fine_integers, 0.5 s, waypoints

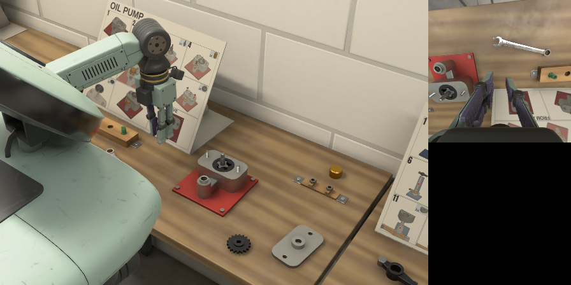R 617 196 112, 0 -2 -100, 8 100 -2, 25. Base. Camera -171 -541 914, 64 46 -62, 59 -81 0
61730,19565,11179,-1320,-31384,268,2450,0,0,0

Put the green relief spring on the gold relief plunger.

64145,33856,8841,-63,-31387,35,2451,17,2,1
